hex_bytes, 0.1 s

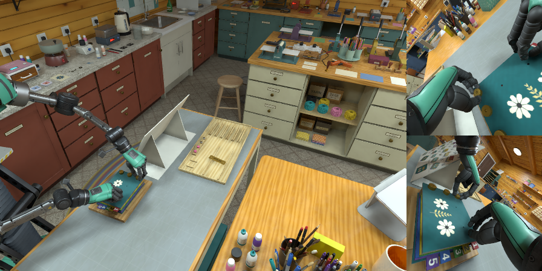R -358 895 712, 36 91 22, 75 -42 50, 2, tips 15 39 124, 23 56 126, 6 56 126, -10 40 66, -21 39 60. L -294 899 848, 1 100 1, -87 0 49, 11, tips 16 -33 124, 24 -62 125, 6 -57 124, -10 -42 56, -22 -42 51. Base. Camera 977, 1 61 79, 100 -1 0

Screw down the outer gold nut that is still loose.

800800800800800800D4A8008008008008008008008008008008008008008008007F97F87E97F78017E8FFF7F387F83380D7C08197FF7E580C800800800800800800800800800
